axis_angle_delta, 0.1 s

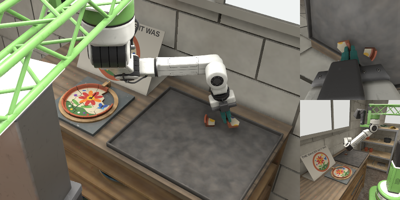R 691 -313 928, 12 -28 -95, -37 88 -30, 8. Base. Camera -504 -438 1970, 72 27 -63, 36 -93 1

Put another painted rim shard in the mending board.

position: -0.2 4.0 2.0; rotation: 0.00 0.01 1.00 14.7; gripper: 0.0
